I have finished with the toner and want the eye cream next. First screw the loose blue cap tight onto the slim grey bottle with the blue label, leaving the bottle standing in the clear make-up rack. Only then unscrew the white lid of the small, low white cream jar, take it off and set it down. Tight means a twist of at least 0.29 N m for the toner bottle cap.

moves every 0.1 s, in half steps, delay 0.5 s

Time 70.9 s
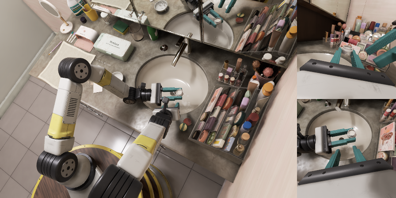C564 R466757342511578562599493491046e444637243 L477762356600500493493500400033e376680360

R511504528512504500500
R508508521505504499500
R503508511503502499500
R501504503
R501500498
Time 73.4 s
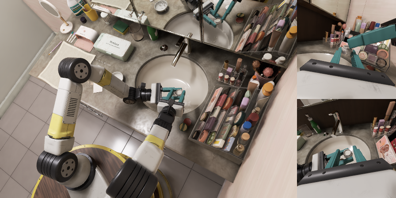C564 R474752356524553581596500472046e451646248 L477762356600500493493500400033e376680360

hold
R499498497498498499460
R499498497498498499460
R499498497500500500460
R499498497502500501460
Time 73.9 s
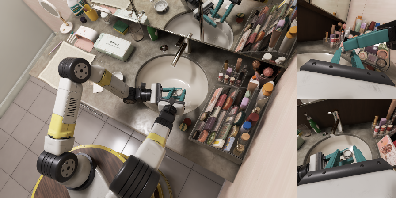C564 R475755358524553581596500472046e452648250 L477762356600500493493500400033e376680360

hold
hold
hold
hold
hold
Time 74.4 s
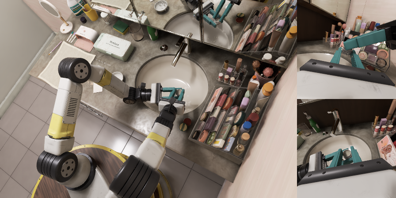C564 R475755358523554581596500473029e452648250 L477762356600500493493500400033e376680360

hold
hold
hold
hold
L499498497500500500523
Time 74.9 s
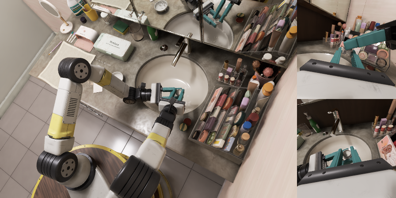C564 R475755358523553581596500473029e453648250 L477762356600500493493500400033e376680360

hold
hold
hold
hold
L489498498
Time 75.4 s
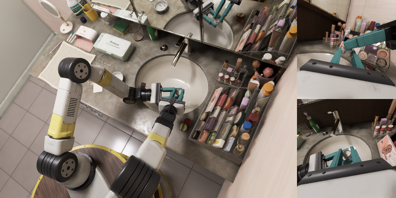C564 R475755358523553581596500473029e453648250 L477762356600500493493500400033e376680360

L475498499
R501498498 L451498503
R504496500 L430498504
R509496505 L419498503
R514496511 L419498503
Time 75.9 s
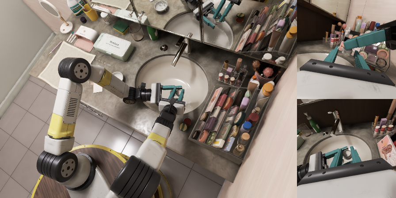C564 R475755358523553581596500473029e453648250 L477762356600500493493500400056e376680360

R519498519 L437498504
R522502525 L460498501
R525504536 L480498498
R527508544
R530510551
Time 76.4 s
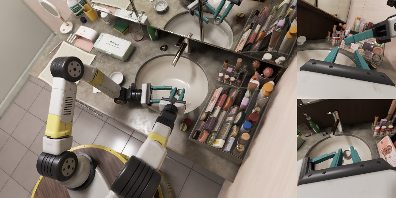C564 R476755359523553581596500473029e453649250 L462762357600500493493500400056e367678361

R530514555 L499498497
R528516559
R527516560501502498500
R528516559
R526516558
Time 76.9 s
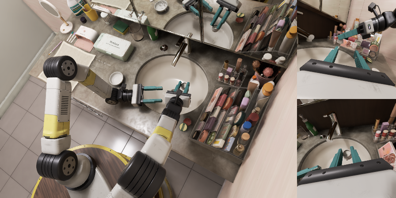C564 R482756369523553581596500473029e456655254 L452762358600500493493500400056e361677362

R528514559
R527514560
R526516558
R524516554
R522514548
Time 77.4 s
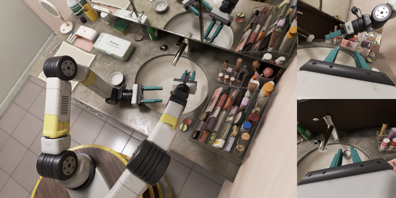C564 R490761386524553581596500472029e457668265 L452762358600500493493500400056e361676362

R518514544
R515514537
R511514532
R509514524
R506512517
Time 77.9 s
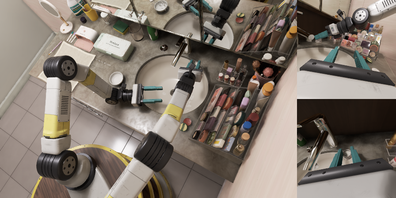C564 R498766403524553581596500472029e457686275 L452762358600500493493500400056e361676362

R504508512
R502504508
R501502503
R500502500500500500521
hold
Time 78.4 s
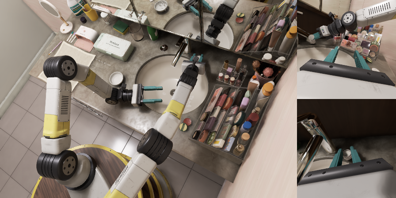C564 R502771414524553581596500472029e453704282 L452762358600500493493500400056e361676362

hold
hold
R498496496
hold
hold
